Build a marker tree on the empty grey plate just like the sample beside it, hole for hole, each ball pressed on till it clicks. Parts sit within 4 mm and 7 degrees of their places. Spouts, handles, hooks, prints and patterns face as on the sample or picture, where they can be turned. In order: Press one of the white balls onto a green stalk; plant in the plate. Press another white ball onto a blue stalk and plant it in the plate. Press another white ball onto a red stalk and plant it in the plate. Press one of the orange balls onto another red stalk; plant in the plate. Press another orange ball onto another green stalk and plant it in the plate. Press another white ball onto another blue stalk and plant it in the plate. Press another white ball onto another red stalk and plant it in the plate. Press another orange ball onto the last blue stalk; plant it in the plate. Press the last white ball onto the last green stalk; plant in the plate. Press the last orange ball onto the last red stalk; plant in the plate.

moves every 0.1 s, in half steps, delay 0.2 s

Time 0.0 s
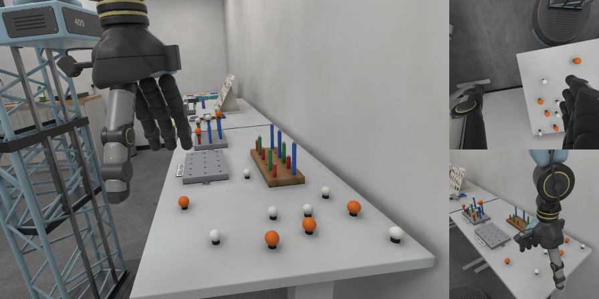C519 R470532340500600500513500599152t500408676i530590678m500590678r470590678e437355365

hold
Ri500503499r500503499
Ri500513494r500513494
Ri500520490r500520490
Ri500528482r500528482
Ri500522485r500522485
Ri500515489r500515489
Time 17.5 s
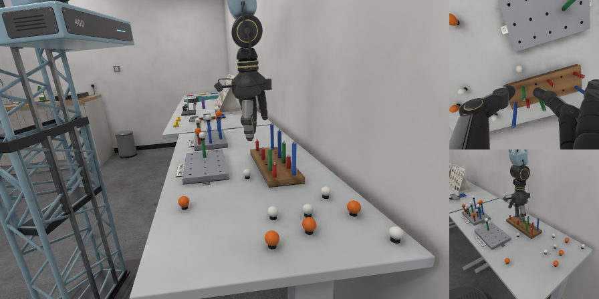C519 R519552440500600504524496597035t500470676i530622659m500528678r470622660e491370437

R583496425498500499500r500503497
R583496424
R583502424498500501500
R581512426r500503497
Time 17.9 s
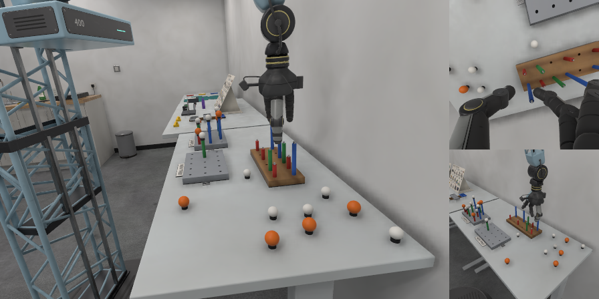C519 R537551424500600502524498597035t500470676i530622660m500528678r470621660e492374427

R576528429498500499500
R568544438
R555562450498500499500r500503497
R540580464
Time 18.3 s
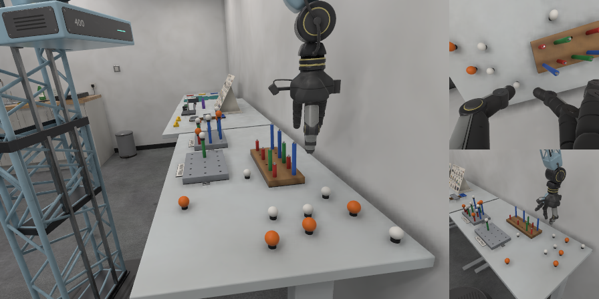C519 R554554409500600502524499597035t500470676i530622660m500528678r470620661e495384418

R523582479r500503497
R510568491r500503497e518560505
R504542499r500506495e511534511
R501518502498500499500e506516507
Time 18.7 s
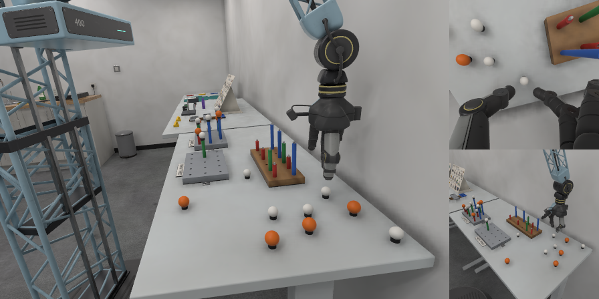C519 R561570402499600501524499597035t500470676i530622660m500528678r470618663e500402413

hold
hold
hold
R499510502t500502500i500503497m500498500
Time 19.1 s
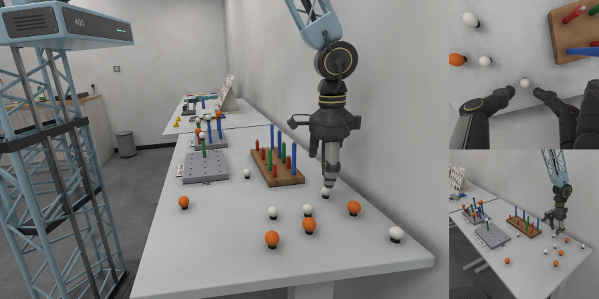C519 R562574402500600500524500597035t500470676i530622660m500528678r470624658e502407415

R499520502t500508498i500501499m500489497r500499501
R500530500t500501500i500503497m500500501r500500499
R502530499t500504499i500503497m500495499
R500526500t500498501i500505496m500504502
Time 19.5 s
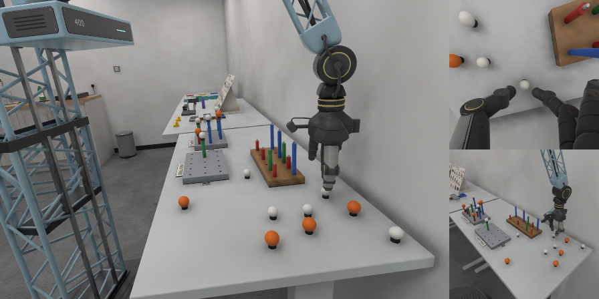C519 R561577402500600500524500597027t500473675i530621660m500523677r470624658e502408415

R498520501r500505496
R500512500r500505496
R500508500i500501499m500501500
hold
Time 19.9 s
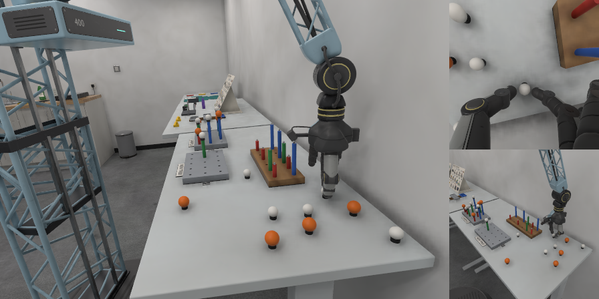C519 R561582402500600500524500597029t500473675i530624658m500525678r470621660e503414414

hold
hold
R500502500t500503500m500497500
Rt500505500m500495500
R501502502
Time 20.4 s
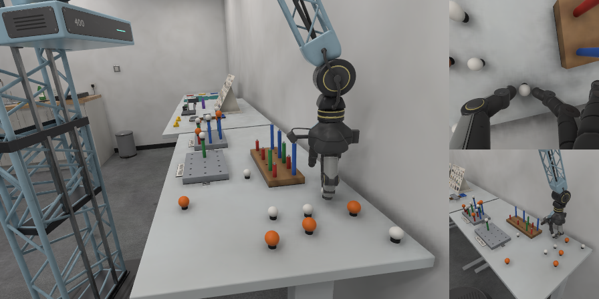C519 R561583402500600500524500597030t500472676i530625657m500526678r470625657e503414414

Rt500505500m500495500
Rt500505500m500495500
R500496500t500499500m500499500
R500480500t500513495i500497502m500479491r500498502
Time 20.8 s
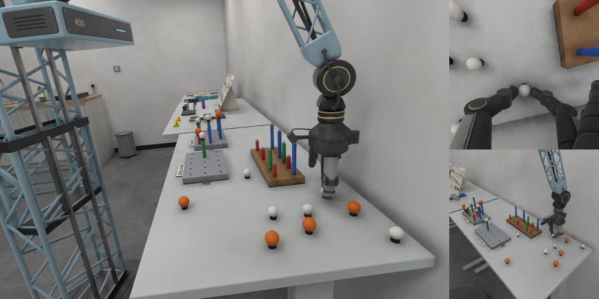C519 R562583402500600500524500597021t500477676i530625657m500521678r470625657e503415414

R499458502t500527486i500494505m500458476r500495505
R497430511t500538478i500493506m500446462r500492506
R494412524i500492506m500448464r500492507
R491412544i500492506r500492506
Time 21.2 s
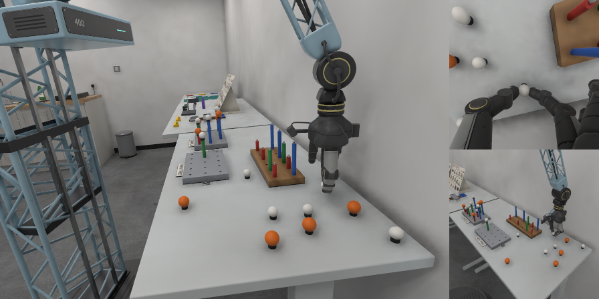C519 R561577403500600500524500597016t500479675i530621660m500518677r470622660e503411415

R486422562t500536480i500492506r500492506
R482436579i500492505m500447464r500492506
R479450591i500492505r500492505e492442569
R477464598i500492505r500493504e495456574
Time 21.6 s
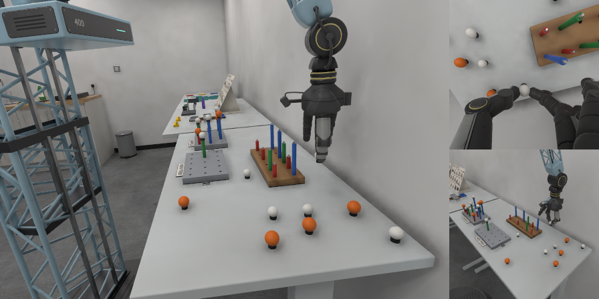C519 R559560413500600500524500597015t500480674i530612667m500518677r470612667e499393420

R478476601i500492505m500447463r500497502
R478482601i500492505r500496502
R476486602i500494503r500495502
R476486602r500497501
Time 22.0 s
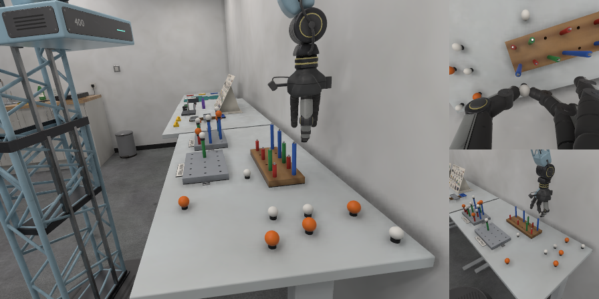C519 R554553434500600500524500597015t500480674i530602673m500518677r470606671e498383435

R476486602r500496502
R477486604i500498501r500495502
R476486604
R474488602
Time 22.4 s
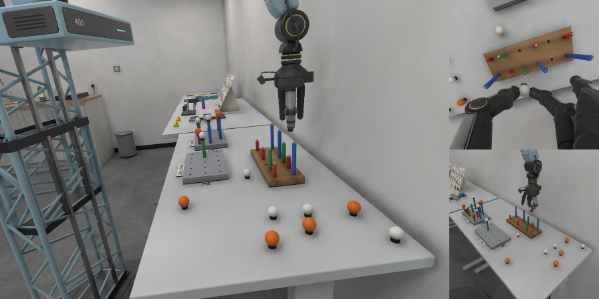C519 R550549456500600500524500597015t500480674i530597675m500518677r470600674e496378451

R476488602i500498500r500498501e482488578
R477492599e482492578
R480496593
R484506571
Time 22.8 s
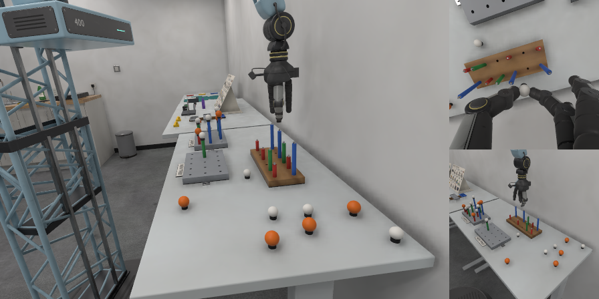C519 R544547478500600500524500597015t500480674i530595676m500518677r470595676e493375467

R488512547
R494510522
hold
hold
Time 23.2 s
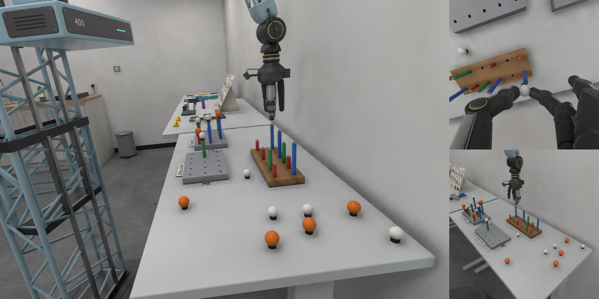C519 R541548491500600500524500597015t500480674i530594676m500518677r470595676e491376479

hold
hold
R501506498506500500500
R501512498510500499500
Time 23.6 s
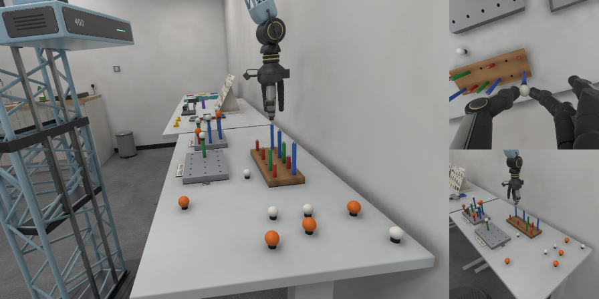C519 R541549492500600500524500597015t500480674i530594676m500518677r470595676e491376479

R502514493
R499512498
R499512502
R498512501
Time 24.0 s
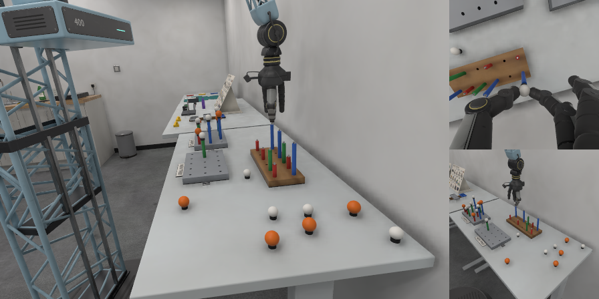C519 R542551491500600504524496597015t500480674i530594676m500518677r470595676e493377474

hold
hold
R501500502
hold
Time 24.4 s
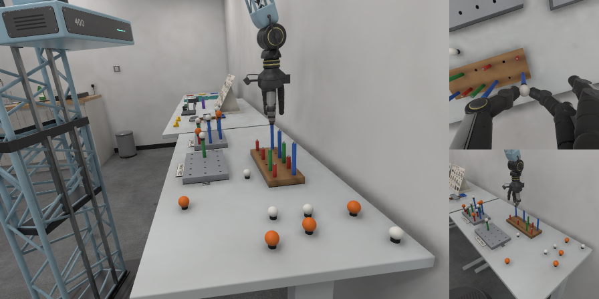C519 R541553491500600504524496597015t500480674i530594676m500518677r470595676e494379474

hold
hold
R499504498
R500510500
R500514500
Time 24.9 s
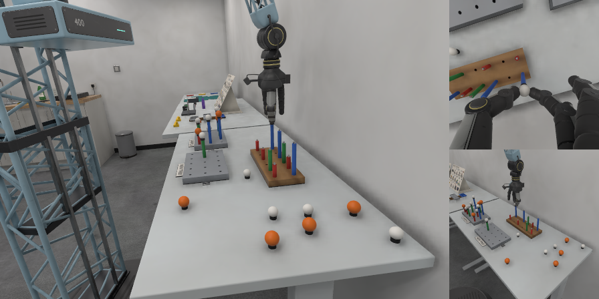C519 R542553492500600504524496597015t500480674i530594676m500518677r470595676e494379474

R500518500
R499524498t500535481
R498528499
hold
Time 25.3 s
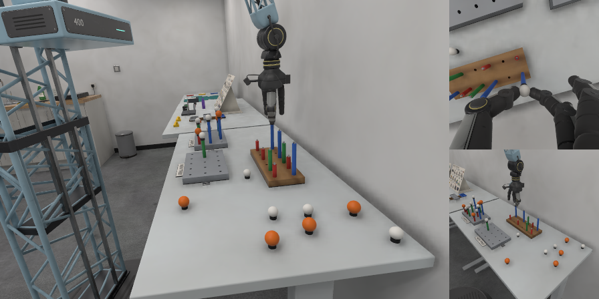C519 R542553492500600505524496597014t500481674i530594676m500519677r470595676e494380474

R498526501
hold
hold
R498504499
